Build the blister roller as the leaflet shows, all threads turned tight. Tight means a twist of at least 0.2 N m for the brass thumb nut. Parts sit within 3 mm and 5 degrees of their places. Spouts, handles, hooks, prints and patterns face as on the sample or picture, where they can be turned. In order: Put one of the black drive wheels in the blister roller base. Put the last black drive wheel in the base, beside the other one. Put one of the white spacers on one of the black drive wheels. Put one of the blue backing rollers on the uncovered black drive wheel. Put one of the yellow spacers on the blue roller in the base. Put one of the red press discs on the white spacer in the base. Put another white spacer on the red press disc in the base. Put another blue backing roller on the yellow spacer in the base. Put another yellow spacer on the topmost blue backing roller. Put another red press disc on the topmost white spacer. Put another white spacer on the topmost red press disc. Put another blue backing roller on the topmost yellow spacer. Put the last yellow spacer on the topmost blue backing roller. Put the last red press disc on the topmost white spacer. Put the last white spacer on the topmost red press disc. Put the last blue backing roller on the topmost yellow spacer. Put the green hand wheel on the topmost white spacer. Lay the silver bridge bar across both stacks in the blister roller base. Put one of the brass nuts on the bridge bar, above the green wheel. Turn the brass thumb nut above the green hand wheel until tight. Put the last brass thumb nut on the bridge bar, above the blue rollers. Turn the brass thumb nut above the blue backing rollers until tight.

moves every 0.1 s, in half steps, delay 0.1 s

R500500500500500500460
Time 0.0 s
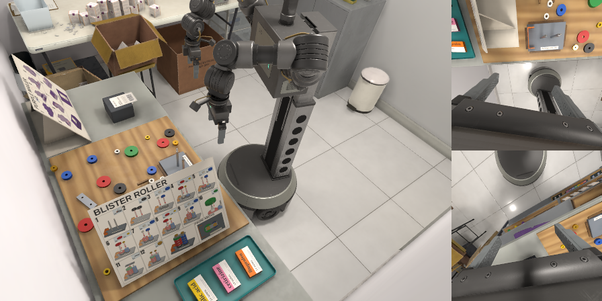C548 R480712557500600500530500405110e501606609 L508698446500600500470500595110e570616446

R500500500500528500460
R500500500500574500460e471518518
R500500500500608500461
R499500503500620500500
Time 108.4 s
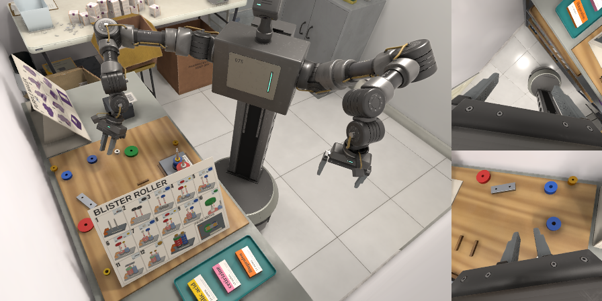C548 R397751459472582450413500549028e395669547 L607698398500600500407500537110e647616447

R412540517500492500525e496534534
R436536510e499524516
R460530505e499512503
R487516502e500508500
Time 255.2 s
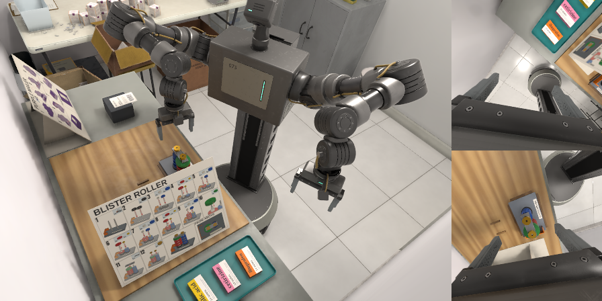C548 R471718458500600500589500545110e426629498 L582698378500600500413500550110e628616420

hold
hold
hold
hold
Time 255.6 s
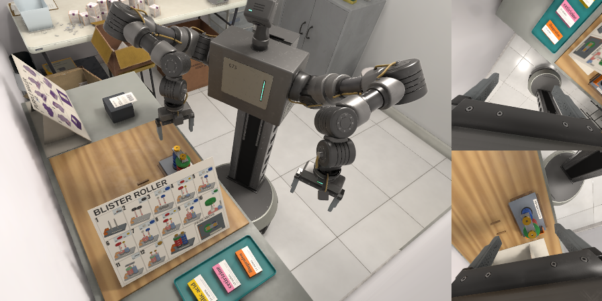C548 R471718459500600500589500545110e426629498 L582698378500600500413500550110e628616420

done
